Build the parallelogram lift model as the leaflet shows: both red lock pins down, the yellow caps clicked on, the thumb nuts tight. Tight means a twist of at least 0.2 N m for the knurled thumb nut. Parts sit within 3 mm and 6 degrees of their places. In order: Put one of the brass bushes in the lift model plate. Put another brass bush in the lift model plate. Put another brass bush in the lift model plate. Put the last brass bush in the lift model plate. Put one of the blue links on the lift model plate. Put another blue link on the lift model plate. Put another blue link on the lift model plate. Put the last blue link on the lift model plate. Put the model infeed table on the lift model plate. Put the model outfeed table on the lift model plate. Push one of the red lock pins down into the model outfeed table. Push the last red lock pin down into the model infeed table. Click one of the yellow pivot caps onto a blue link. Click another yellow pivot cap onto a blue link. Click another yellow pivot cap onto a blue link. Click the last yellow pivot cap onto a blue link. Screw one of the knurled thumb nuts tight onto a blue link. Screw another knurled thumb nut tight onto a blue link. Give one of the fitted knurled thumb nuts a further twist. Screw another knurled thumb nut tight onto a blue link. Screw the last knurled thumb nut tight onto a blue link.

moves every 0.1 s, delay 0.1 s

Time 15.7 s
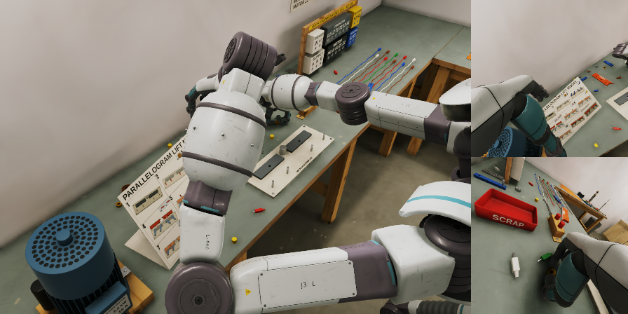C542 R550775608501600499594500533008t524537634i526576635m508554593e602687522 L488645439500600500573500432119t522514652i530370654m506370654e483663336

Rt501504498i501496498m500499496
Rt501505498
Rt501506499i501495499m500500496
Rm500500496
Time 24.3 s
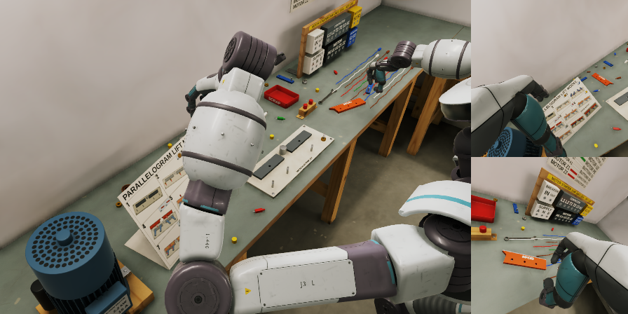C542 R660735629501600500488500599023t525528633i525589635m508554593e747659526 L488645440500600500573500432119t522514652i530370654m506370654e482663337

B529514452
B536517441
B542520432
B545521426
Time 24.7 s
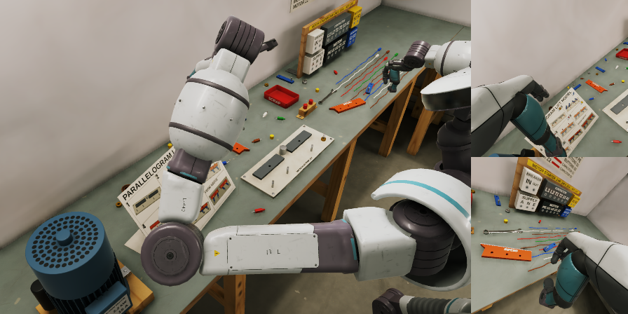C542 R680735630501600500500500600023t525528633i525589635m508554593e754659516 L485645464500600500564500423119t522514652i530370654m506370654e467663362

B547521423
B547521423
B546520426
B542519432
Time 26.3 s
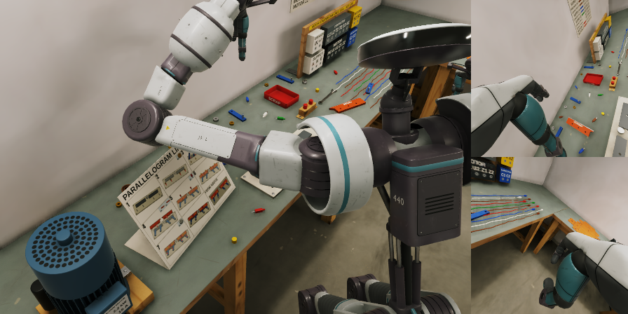C542 R746735613500600500543500590023t525528633i525589635m508554593e765659479 L500645546500600500525500403119t522514652i530370654m506370654e440663461

hold
hold
Li498500500m500512500
Li495500500m500542491
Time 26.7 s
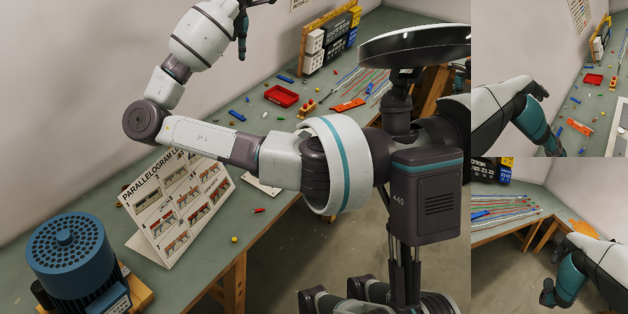C542 R746735613500600500543500590023t525528633i525589635m508554593e765659479 L500645546500600500525500403119t522514652i530370654m506370654e440663461

Li493500499m501567464
Li494500499m502559446
Lm501532454
Lm501509473
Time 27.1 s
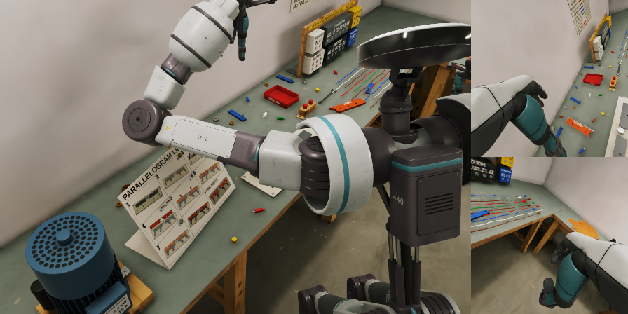C542 R746735613500600499543500590023t525528633i525589635m508554593e765659479 L500645546500600500525500403090t522514652i524371653m507436621e440663461

hold
Lm501501495
hold
Lm500500499
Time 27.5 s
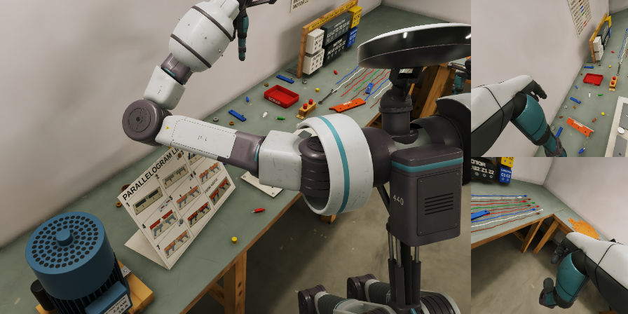C542 R746735613500600499543500590023t525528633i525589635m508554593e765659479 L500645546500600500525500403085t522514652i522371653m508446594e440663461

L499502500500501501500e498498496
L497505500499503502500e496494491
L494508500498506503500e494492486
L491510499498508504500e492490480
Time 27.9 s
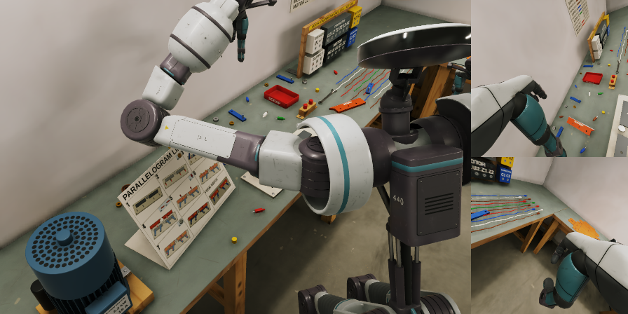C542 R746736613500600499543500590023t525528633i525589635m508554593e765659479 L499647546498600499522499403085t522514652i522371653m508446593e439662460

L489514498497509504500e490487474
L485517497497510504500e489485468
L481520496497510503500e489484463
L478523494497511502500e489487459
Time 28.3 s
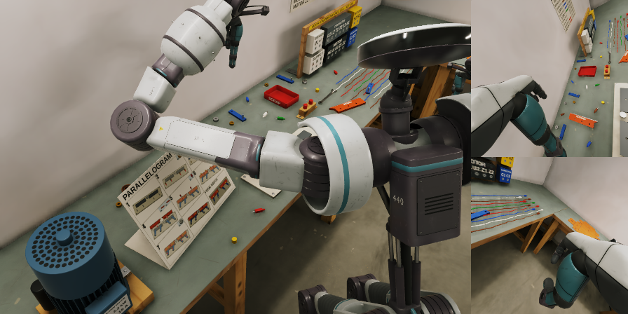C542 R746735613500600500543500590023t525528633i525589635m508554593e765659479 L493653545491599495509496400085t522514652i522371653m508446593e435657450

L474526491497511501500e490488455
L471529489498511500500e491490451
L469530487499510499500e492491449
L469532485499509497500e494497451
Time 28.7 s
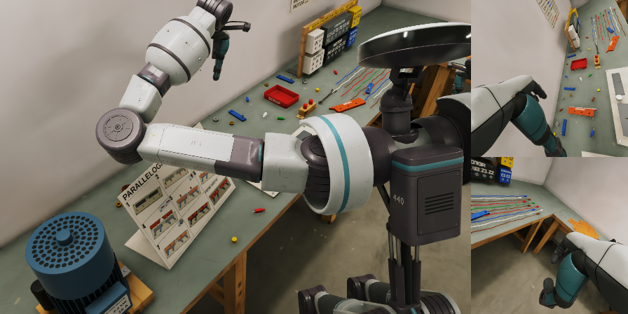C542 R746735613500600500543500590023t525528633i525589635m508554593e765659479 L483664541488599493493492401085t522514652i522371653m508446593e431651432

Re500501500 L470530484500508496500e497500452
L472529484502507495500e500503454
Re500501500 L474529485503505495500e500505457
L477526486503504495500e502506462
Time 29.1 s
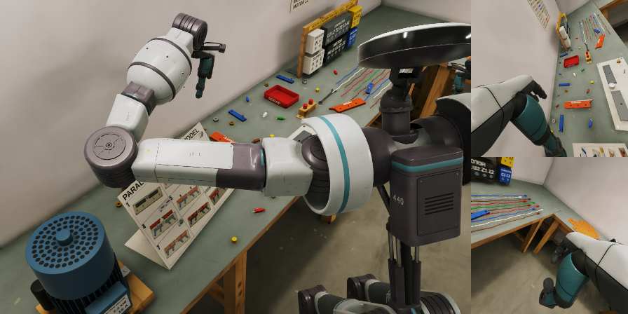C542 R746735613500600499543500590023t525528633i525589635m508554593e765659479 L471677535493600494482493402085t522514652i522371653m508446593e429651413

L480523487503503496500e503507468
L484519489503502496500e502507474
L488515491503502497500e502506480
L493510494502501498500e502505487
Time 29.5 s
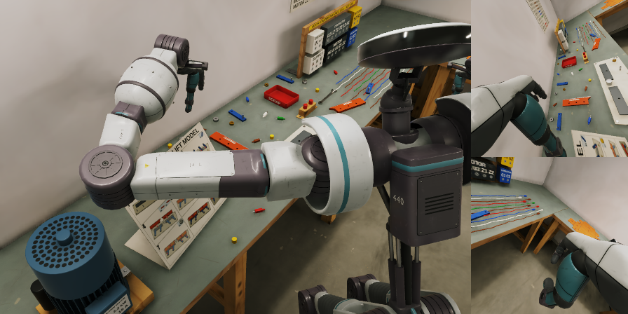C542 R746735613500600500543500590023t525528633i525589635m508554593e765659479 L463686530498600499477498403085t522514652i522371653m508446593e430653399

L496505497e501502494
Le500501499
hold
hold
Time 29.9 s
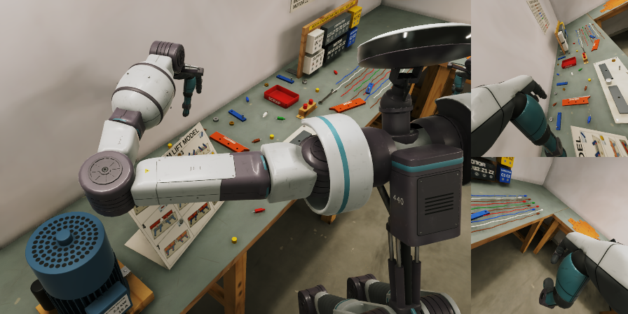C542 R746735613500600499543500590023t525528633i525589635m508554593e765659479 L462688529499600500477500403085t522514652i522371653m508446593e430655395

hold
hold
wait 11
L495504500500501500500t500498501i500509502
L488509499500503500500t500495501i500513502
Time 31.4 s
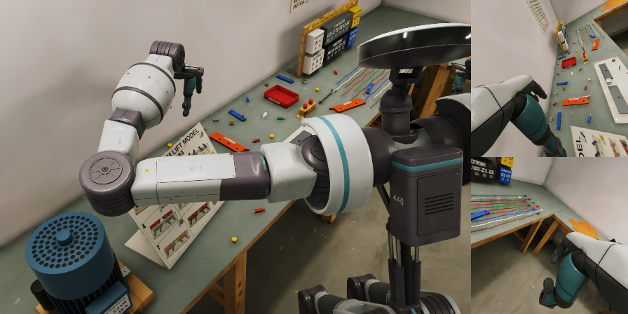C542 R746735613500600499543500590023t525528633i525589635m508554593e765659479 L462688529499600500477500403085t522514652i522371653m508446593e430655395

L481514498500505499500t500492501i500514501
L476518498500506499500t500489501i500512500
L470522498500506500500t500488501i500510500
L466524497500507500500i500510498
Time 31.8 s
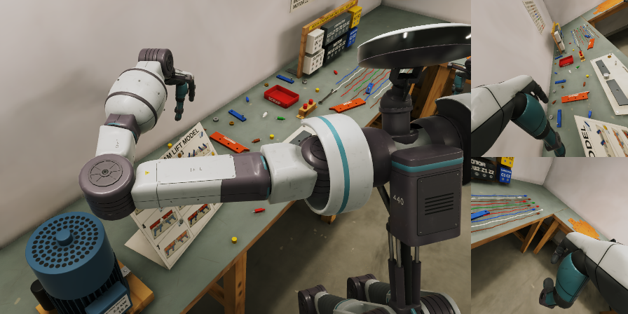C542 R746735613500600500543500590023t525528633i525589635m508554593e765659479 L453694528500600500470500405066t522503655i522388654m508446593e431656394

L463527496500508500500t499495498i500511492
L461528496500509500500t499494499i501511487
L461529494500509501500t500492500i503510484
L462530492500509501500t500492498i502509488
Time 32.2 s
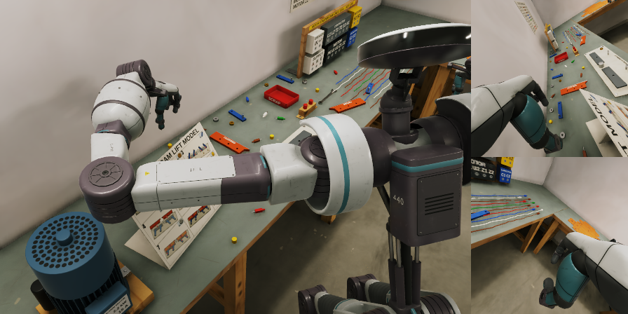C542 R746735613500600500543500590023t525528633i525589635m508554593e765659479 L438705527500600500458500409049t521494653i523404644m508446593e431657393

L462530490500509500500t501490492i502509494
L463530488500509500500t502488484i500503498
L465530485500509500500t502489482i500503500
L467530482500509501500t501490487
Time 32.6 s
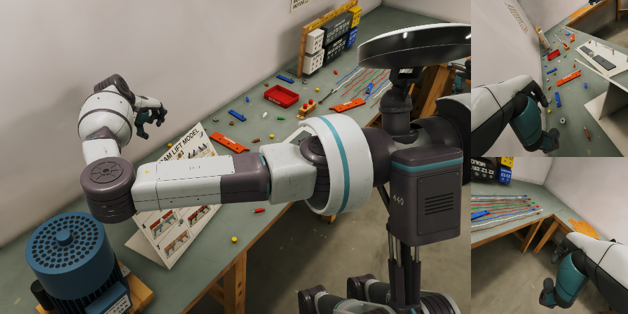C542 R746735613500600499543500590023t525528633i525589635m508554593e765659479 L422718522500600500447500416030t523480642i525413635m508446593e431658394

L469531479500509501500t500491494i500502500
L471531476500509501500t500496501i501506498m500500498
L472530474500509500500t500504501i500501500m500500499
L474530471500509500500t501502500
